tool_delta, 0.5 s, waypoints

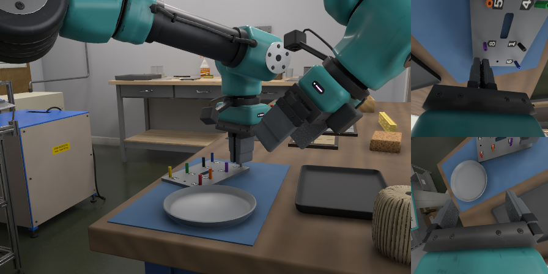R 110 110 491, -61 73 31, 61 18 77, 94. L 67 192 680, 0 100 0, -65 -1 76, 5. Camera 224, 0 22 98, 100 2 0

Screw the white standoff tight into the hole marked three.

L500500500500500447509
